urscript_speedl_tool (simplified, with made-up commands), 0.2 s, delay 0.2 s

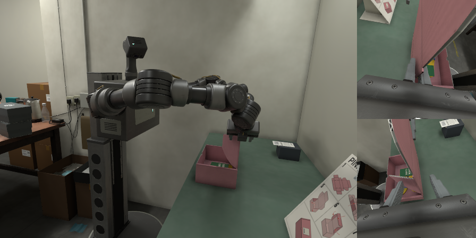R 261 264 819, 19 63 75, 97 -1 -24, 64. L 319 291 1023, -30 62 -73, -92 0 38, 8. Base. Camera 493, 1 23 97, 100 -3 0

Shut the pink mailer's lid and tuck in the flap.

right: speedl(in_tool([0.098, 0.089, -0.201, -0.55, -1.11, -0.08]), a=5)
right: rq_move(107)
left: speedl(in_tool([0.000, 0.000, 0.000, 0.00, 0.00, 0.00]), a=5)
left: rq_move(238)
set_base([0.000, 0.000, 0.00])
